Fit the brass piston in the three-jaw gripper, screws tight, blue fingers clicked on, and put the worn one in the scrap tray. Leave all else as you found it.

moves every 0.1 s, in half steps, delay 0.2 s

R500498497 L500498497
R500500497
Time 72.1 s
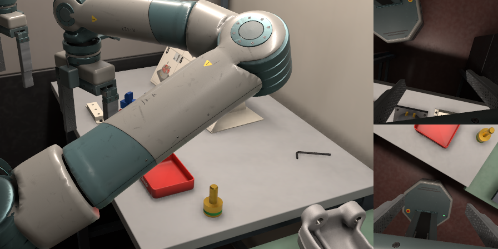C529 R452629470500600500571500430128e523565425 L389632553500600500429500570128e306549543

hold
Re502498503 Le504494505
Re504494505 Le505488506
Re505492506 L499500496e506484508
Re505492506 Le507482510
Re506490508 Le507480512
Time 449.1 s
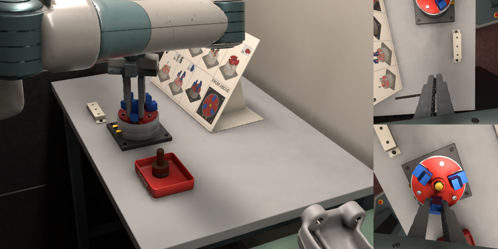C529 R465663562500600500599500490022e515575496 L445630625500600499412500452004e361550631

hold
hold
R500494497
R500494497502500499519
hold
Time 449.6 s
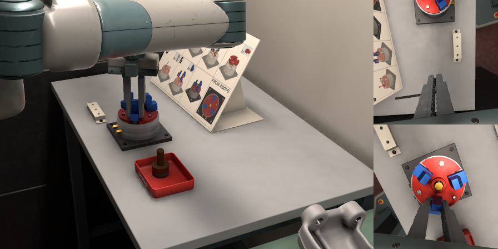C529 R465662562500600500599500490022e515575496 L445630625500600499412500452004e361550631

hold
hold
R499496498
R499484498
R499468496500500500518
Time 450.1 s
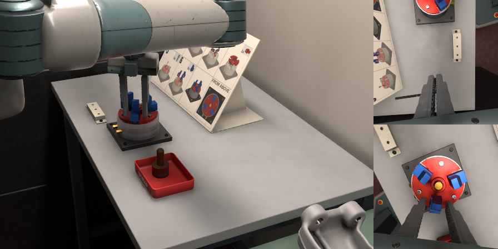C529 R466662562500600500599500490041e515574496 L445630625500600499412500452004e361550631

R502446486
R506432471500500500529
R514436445e535454460
R524448421500498500520e545456443
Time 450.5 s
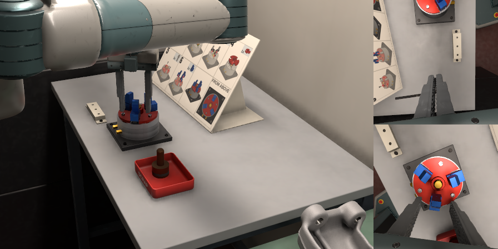C529 R466656561500600500599500490074e517569494 L445630625500600499412500452004e361550631

R532464398e552468425
R534472386498500501520
R536476383
R535478381498500501509
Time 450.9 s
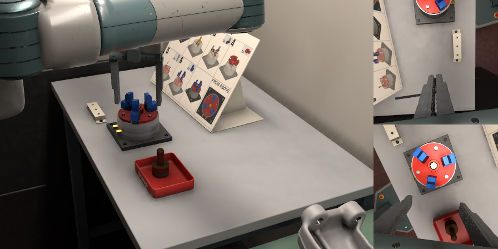C529 R470647547501600501600500490113e526562482 L445630625500600499412500452004e361550631

R534480384
R532482390
R525486412
R517490438
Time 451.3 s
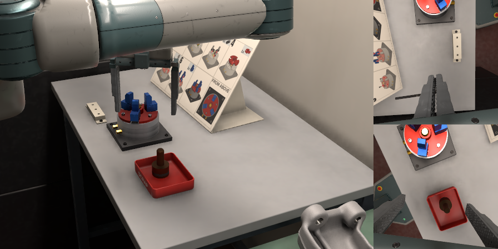C529 R477643527500600501600500490128e535560464 L445630625500600499412500452004e361550631

R508494467
R504496485
hold
hold
